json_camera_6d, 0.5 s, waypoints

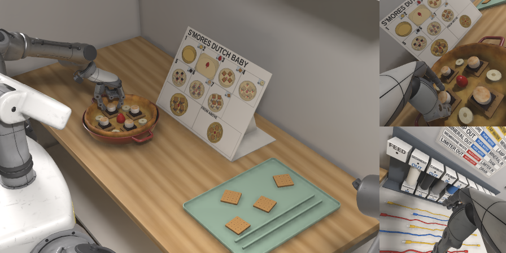R 448 270 1224, 1 82 57, 97 -15 19, 104, tips 9 -10 133, 25 112 135, 7 113 135, -11 113 131. L -268 -70 2060, 1 82 57, -96 17 -22, 20, tips 14 -25 134, 17 -76 135, 7 -47 80, -11 -43 71. Base. Camera 1163, -1 -82 -57
{"right": {"position": [0.448, 0.270, 1.224], "rotation": [-0.243, -0.551, 0.799, 0.970, -0.146, 0.195], "gripper": 0.104, "thumb": [0.009, -0.010, 0.133], "index": [0.025, 0.112, 0.135], "middle": [0.007, 0.113, 0.135], "ring": [-0.011, 0.113, 0.131]}, "left": {"position": [-0.268, -0.070, 2.060], "rotation": [0.280, 0.543, -0.792, -0.960, 0.169, -0.223], "gripper": 0.020, "thumb": [0.014, -0.025, 0.134], "index": [0.017, -0.076, 0.135], "middle": [0.007, -0.047, 0.080], "ring": [-0.011, -0.043, 0.071]}, "base": [0.000, 0.000, 0.000]}

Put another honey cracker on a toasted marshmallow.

{"right": {"position": [0.448, 0.270, 1.224], "rotation": [-0.243, -0.552, 0.797, 0.970, -0.146, 0.195], "gripper": 0.104, "thumb": [0.009, -0.010, 0.133], "index": [0.025, 0.112, 0.135], "middle": [0.007, 0.113, 0.135], "ring": [-0.011, 0.113, 0.131]}, "left": {"position": [-0.269, -0.105, 2.036], "rotation": [0.280, 0.545, -0.791, -0.960, 0.169, -0.224], "gripper": 0.020, "thumb": [0.015, -0.026, 0.134], "index": [0.017, -0.076, 0.135], "middle": [0.007, -0.047, 0.080], "ring": [-0.011, -0.043, 0.070]}, "base": [0.000, 0.000, 0.000]}
